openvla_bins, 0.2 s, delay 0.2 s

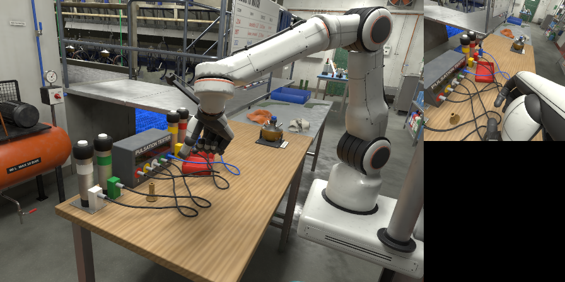R -64 45 830, -44 81 39, 44 -18 88, 15, tips 24 41 154, 24 92 157, 9 62 105, -14 57 94, -30 56 85. Base. Camera 531, 8 -93 -35

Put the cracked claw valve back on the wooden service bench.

done
